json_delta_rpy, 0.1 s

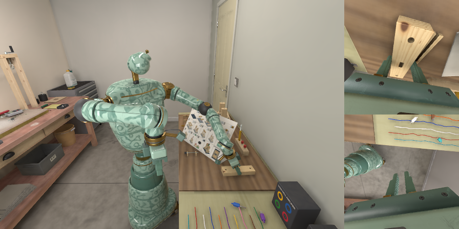R 586 -231 353, 0 0 -100, 91 -41 0, 17. L 627 300 38, 27 35 -90, -78 62 0, 50. Base. Camera 964 -464 765, -71 57 -41, 65 76 -5

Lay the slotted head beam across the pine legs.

{"left": {"position": {"x": 0.0, "y": 0.0, "z": 11.0}, "grip": 0.36}}
